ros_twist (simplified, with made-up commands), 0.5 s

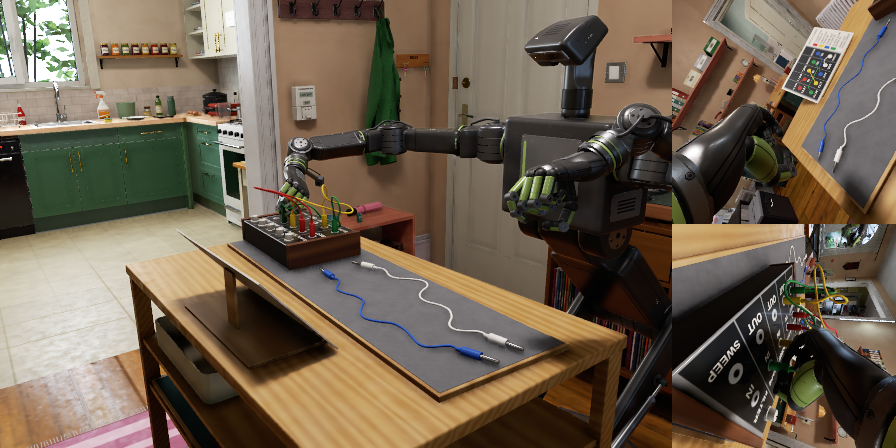R 573 -442 90, 71 7 -70, -8 100 2, 2, tips 18 34 106, 20 58 108, 6 44 67, -10 42 59, -21 40 54. L 456 271 202, 43 9 -90, -81 47 -34, 13, tips 17 -27 106, 17 -67 108, 6 -43 75, -10 -40 66, -22 -39 59. Base. Camera 1129 833 450, -47 -84 -27, -87 50 -3

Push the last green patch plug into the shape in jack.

right_twist: {linear: {x: -0.031, y: -0.002, z: 0.032}, angular: {x: 0.01, y: 0.02, z: -0.01}}
right_gripper: {position: 0.013}
right_thumb: {thumb_x: -0.001, thumb_y: -0.010, thumb_z: 0.000}
right_index: {index_x: -0.002, index_y: 0.012, index_z: 0.002}
right_middle: {middle_x: 0.000, middle_y: 0.001, middle_z: 0.010}
right_ring: {ring_x: 0.000, ring_y: -0.002, ring_z: 0.013}
right_little: {little_x: -0.001, little_y: 0.000, little_z: 0.003}
left_twist: {linear: {x: 0.002, y: 0.000, z: -0.001}, angular: {x: 0.00, y: 0.00, z: 0.00}}
left_gripper: {position: 0.013}
left_thumb: {thumb_x: 0.000, thumb_y: 0.000, thumb_z: 0.000}
left_index: {index_x: 0.000, index_y: 0.000, index_z: 0.000}
left_middle: {middle_x: 0.000, middle_y: 0.000, middle_z: 0.000}
left_ring: {ring_x: 0.000, ring_y: 0.000, ring_z: 0.000}
left_little: {little_x: 0.000, little_y: 0.000, little_z: 0.000}
cmd_vel: {linear: {x: 0.000, y: 0.000}, angular: {z: 0.000}}
